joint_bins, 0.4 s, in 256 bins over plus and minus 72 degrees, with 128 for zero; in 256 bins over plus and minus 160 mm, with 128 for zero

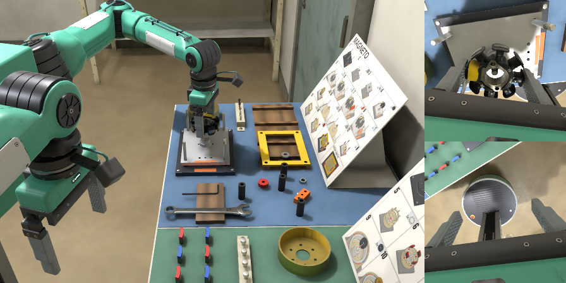R joints 110 41 -82 125 -66 98 -92, 402 -129 285, 0 0 -100, 0 -100 0, 110. L joints 107 97 -110 126 86 -88 29, 376 490 87, 0 0 -100, 0 -100 0, 84. Torso joints 583. Base. Camera 730 -471 731, -27 78 -57, 95 32 -2

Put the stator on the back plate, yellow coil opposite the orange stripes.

128 128 128 128 128 128 128 255 123 128 125 128 124 135 128 172 128 128 128 128
